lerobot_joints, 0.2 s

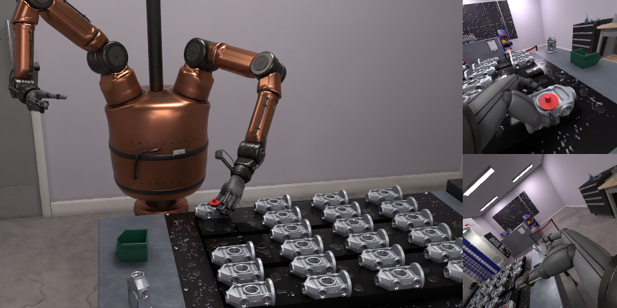R joints 53 23 -2 128 -81 -74 100, 410 -336 318, 51 86 -6, 86 -51 -3, 60, tips 13 -10 103, 13 87 104, 5 36 64, -8 34 57. L joints 33 75 22 83 -75 -17 50, 601 115 22, 7 -65 -76, -99 1 -10, 52, tips 13 -5 105, 18 -70 105, 3 -69 105, -10 -70 102. Torso joints 308. Camera 2151 -170 747, -92 20 -33, 21 98 1
{"right_j1.pos": 52.9, "right_j2.pos": 22.9, "right_j3.pos": -2.0, "right_j4.pos": 128.2, "right_j5.pos": -81.4, "right_j6.pos": -73.6, "right_j7.pos": 99.9, "right_grip.pos": 74, "right_thumb_x.pos": 12.7, "right_thumb_y.pos": -10.5, "right_thumb_z.pos": 103.3, "right_index_x.pos": 12.9, "right_index_y.pos": 87.4, "right_index_z.pos": 104.4, "right_middle_x.pos": 5.0, "right_middle_y.pos": 36.4, "right_middle_z.pos": 64.3, "right_ring_x.pos": -8.1, "right_ring_y.pos": 33.8, "right_ring_z.pos": 56.5, "left_j1.pos": 32.6, "left_j2.pos": 75.1, "left_j3.pos": 21.5, "left_j4.pos": 82.6, "left_j5.pos": -74.9, "left_j6.pos": -17.2, "left_j7.pos": 49.6, "left_grip.pos": 65, "left_thumb_x.pos": 13.1, "left_thumb_y.pos": -4.6, "left_thumb_z.pos": 104.7, "left_index_x.pos": 18.0, "left_index_y.pos": -69.5, "left_index_z.pos": 105.4, "left_middle_x.pos": 3.5, "left_middle_y.pos": -69.3, "left_middle_z.pos": 105.3, "left_ring_x.pos": -10.4, "left_ring_y.pos": -70.2, "left_ring_z.pos": 102.2, "t1.pos": 307.5}

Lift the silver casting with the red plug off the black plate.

{"right_j1.pos": 52.2, "right_j2.pos": 23.1, "right_j3.pos": -1.7, "right_j4.pos": 128.5, "right_j5.pos": -80.9, "right_j6.pos": -72.8, "right_j7.pos": 98.7, "right_grip.pos": 53, "right_thumb_x.pos": 12.7, "right_thumb_y.pos": 2.4, "right_thumb_z.pos": 104.4, "right_index_x.pos": 12.9, "right_index_y.pos": 75.0, "right_index_z.pos": 105.5, "right_middle_x.pos": 5.0, "right_middle_y.pos": 36.3, "right_middle_z.pos": 62.5, "right_ring_x.pos": -8.0, "right_ring_y.pos": 33.7, "right_ring_z.pos": 56.2, "left_j1.pos": 32.6, "left_j2.pos": 75.1, "left_j3.pos": 21.6, "left_j4.pos": 82.5, "left_j5.pos": -75.1, "left_j6.pos": -17.1, "left_j7.pos": 49.8, "left_grip.pos": 43, "left_thumb_x.pos": 14.6, "left_thumb_y.pos": -34.2, "left_thumb_z.pos": 100.2, "left_index_x.pos": 17.0, "left_index_y.pos": -53.4, "left_index_z.pos": 103.4, "left_middle_x.pos": 3.5, "left_middle_y.pos": -61.3, "left_middle_z.pos": 103.8, "left_ring_x.pos": -10.4, "left_ring_y.pos": -66.2, "left_ring_z.pos": 102.2, "t1.pos": 307.5}
